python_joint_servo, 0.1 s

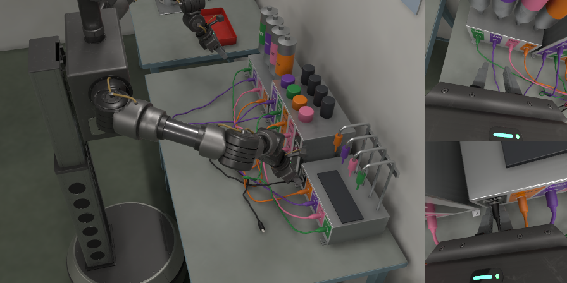R joints 86 35 -121 87 -33 -27 -44, 665 -296 59, 56 1 -83, 1 -100 0, 15. L joints 111 45 -124 128 -59 -33 -14, 538 299 220, 57 0 -82, 0 -100 0, 34. Torso joints 787. Base. Camera 108 -1381 1420, 16 69 -70, 97 -23 -1
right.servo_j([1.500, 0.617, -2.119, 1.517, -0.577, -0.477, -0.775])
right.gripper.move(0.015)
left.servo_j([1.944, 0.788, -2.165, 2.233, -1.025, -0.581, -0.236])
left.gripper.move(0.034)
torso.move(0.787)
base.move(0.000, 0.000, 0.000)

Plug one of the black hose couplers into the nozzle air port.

right.servo_j([1.490, 0.617, -2.121, 1.503, -0.541, -0.490, -0.796])
right.gripper.move(0.000)
left.servo_j([1.943, 0.787, -2.164, 2.229, -1.024, -0.580, -0.239])
